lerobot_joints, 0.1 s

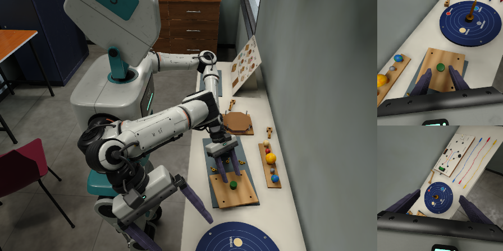R joints 109 -14 60 133 87 111 -51, 312 -464 403, 55 -15 -82, -78 -42 -45, 128. L joints 83 23 -109 106 -128 46 47, 470 -43 82, 34 -43 -84, -79 -62 -1, 56. Torso joints 397. Base. Camera 351 -745 986, -6 74 -67, 100 8 -1
{"right_j1.pos": 108.8, "right_j2.pos": -13.7, "right_j3.pos": 60.0, "right_j4.pos": 133.1, "right_j5.pos": 87.4, "right_j6.pos": 111.5, "right_j7.pos": -50.6, "right_grip.pos": 100, "left_j1.pos": 83.1, "left_j2.pos": 23.4, "left_j3.pos": -108.8, "left_j4.pos": 105.6, "left_j5.pos": -127.8, "left_j6.pos": 45.8, "left_j7.pos": 47.1, "left_grip.pos": 44, "t1.pos": 396.5, "forward.pos": 0.0, "left.pos": 0.0, "turn_left.pos": 0.0}

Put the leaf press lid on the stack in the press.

{"right_j1.pos": 108.7, "right_j2.pos": -13.7, "right_j3.pos": 60.1, "right_j4.pos": 133.0, "right_j5.pos": 87.4, "right_j6.pos": 111.4, "right_j7.pos": -50.6, "right_grip.pos": 100, "left_j1.pos": 82.5, "left_j2.pos": 22.6, "left_j3.pos": -108.8, "left_j4.pos": 104.3, "left_j5.pos": -127.9, "left_j6.pos": 45.4, "left_j7.pos": 46.8, "left_grip.pos": 44, "t1.pos": 396.5, "forward.pos": 0.0, "left.pos": 0.0, "turn_left.pos": 0.0}
